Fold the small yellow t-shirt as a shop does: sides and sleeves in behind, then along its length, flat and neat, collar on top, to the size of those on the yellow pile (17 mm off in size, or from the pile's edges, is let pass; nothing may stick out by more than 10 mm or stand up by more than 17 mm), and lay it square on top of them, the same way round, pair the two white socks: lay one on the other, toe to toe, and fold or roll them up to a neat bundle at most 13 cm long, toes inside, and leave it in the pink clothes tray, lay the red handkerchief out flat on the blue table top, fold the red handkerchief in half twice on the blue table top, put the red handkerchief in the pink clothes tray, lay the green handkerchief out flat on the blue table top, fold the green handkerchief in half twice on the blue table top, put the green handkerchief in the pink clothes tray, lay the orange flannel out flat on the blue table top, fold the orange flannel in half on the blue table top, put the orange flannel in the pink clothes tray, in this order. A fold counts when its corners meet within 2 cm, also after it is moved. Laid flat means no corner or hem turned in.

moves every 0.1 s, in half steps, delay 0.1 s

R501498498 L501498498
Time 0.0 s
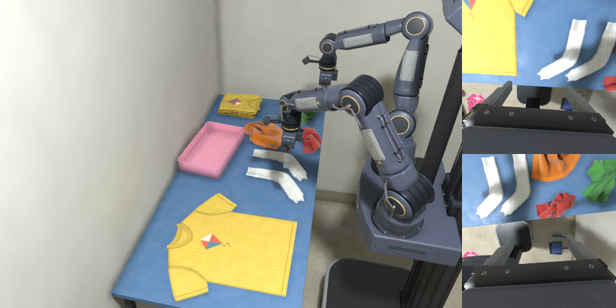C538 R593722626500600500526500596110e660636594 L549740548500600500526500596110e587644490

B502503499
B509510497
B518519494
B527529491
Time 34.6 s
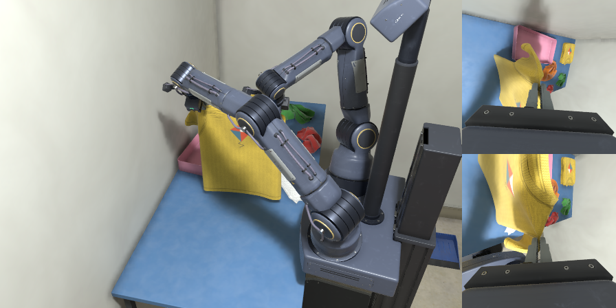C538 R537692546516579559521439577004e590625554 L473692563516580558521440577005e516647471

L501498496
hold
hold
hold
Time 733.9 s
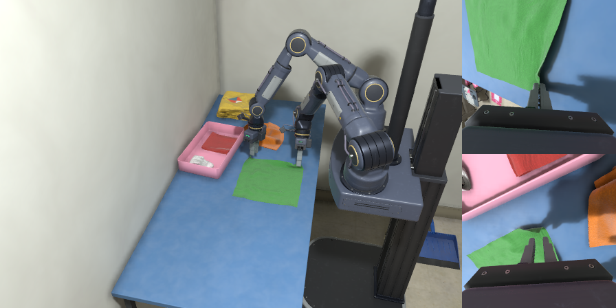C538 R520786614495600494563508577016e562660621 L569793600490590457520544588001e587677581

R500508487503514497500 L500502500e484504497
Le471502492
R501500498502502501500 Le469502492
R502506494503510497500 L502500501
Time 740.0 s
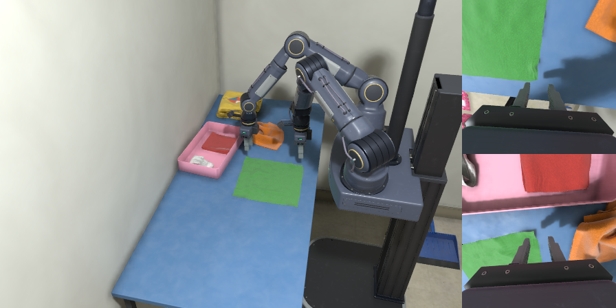C538 R514784623500600499535500594037e562663624 L572784607507600494524504597036e566662565

R500528487499490502500 L495528490503506497500
R499528489499490502500 L498530493503504497500
R501530490 L498530493503502499500
R500526494500498500500 L500528494
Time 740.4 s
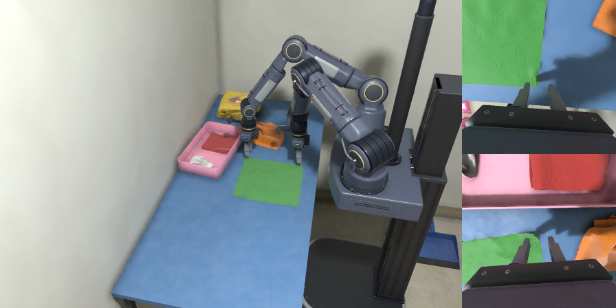C538 R514790621499600499528501596037e559668624 L571790605509599495527502596036e563666566

R500520494 L501520496
R499514496 L501514496
L499506497
R503500499
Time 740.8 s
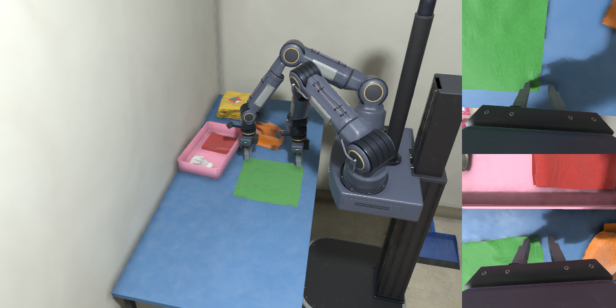C538 R514795620500600499528501596037e558671624 L570794605509599496527502596036e563669567

L501500498
hold
R501498498
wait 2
R501502498 L503502499
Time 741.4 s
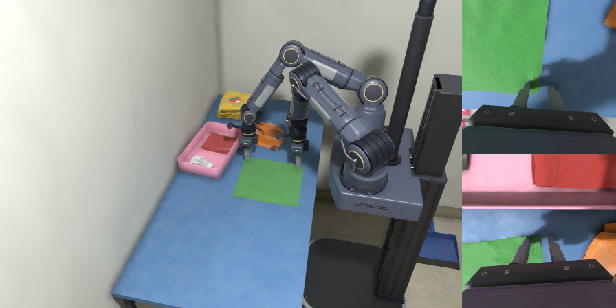C538 R514795620500600499528501596037e558671624 L570795605509599496527502596036e563669567

L503504499
R501502498 L503504499
R501502498 L501504496
R503504499 L501504496
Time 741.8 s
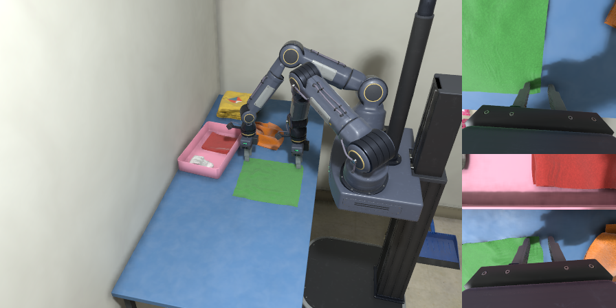C538 R514795620500600499528501596037e558671624 L570796605509599496527502596037e563670568

L501506496
R501500498
R501502498 L501504496
hold
hold
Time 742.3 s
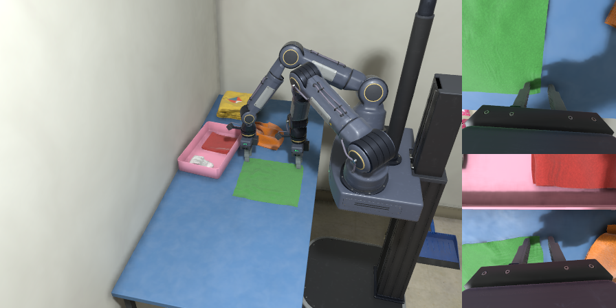C538 R514796620499600499528501596037e558672624 L570796605509600496527502596036e563670568

hold
R501502496500500500496 L501502496500500500496
L502504494
R502502494498500499492 L502504494500500500493
R500502494 L502502494
R501502496500500500497 L500504494500500500496
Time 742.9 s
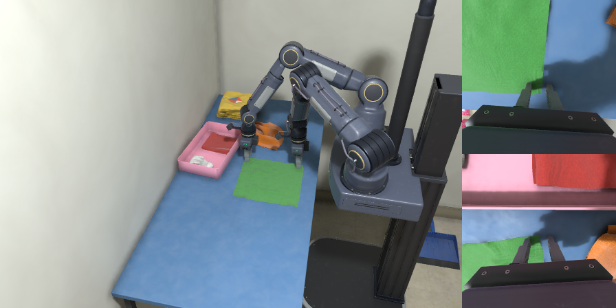C538 R513796619500600497528503596029e558672624 L570796604509600495527502596029e563669568

R502502494 L501504492
R502502494500500500496 L500504494498502499497
R503502492498500499500 L501502492
R502504494497500501497 L500502494498500499497
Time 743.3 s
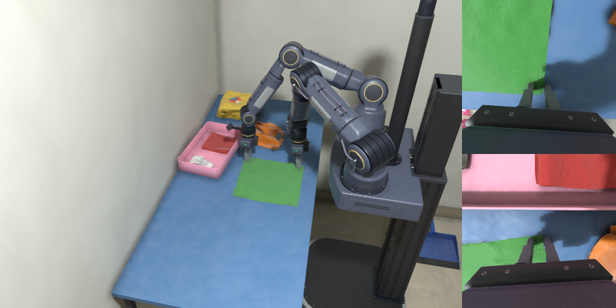C538 R513796619499600497527503596022e558672624 L570796604508599494528503596022e563669568

R502502494 L500504494
R502502494500500500497 L500504494500500500496
L501504492
R502504494498500499496 L501504492497500501496
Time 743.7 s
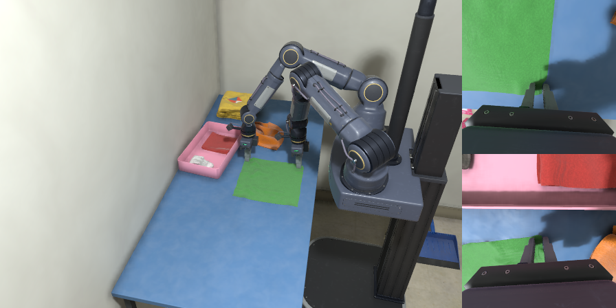C538 R513796618499600496527504596016e558672624 L570796603508599494528504596016e563669568

R502502494
R502502494498500499494 L500504494498500499494
R501502492498500499494 L501504492498500499494
R502504494500500500495 L501504492
